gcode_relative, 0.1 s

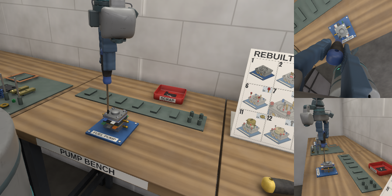R 393 -144 217, 1 0 -100, -73 -68 -1, 31. Base. Camera -52 -417 372, 85 30 -43, 36 -93 7

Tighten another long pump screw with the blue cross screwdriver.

G91 G1 X-3.1 Y2.3 Z0.0 A0.0 B0.3 C-12.9 S22.5
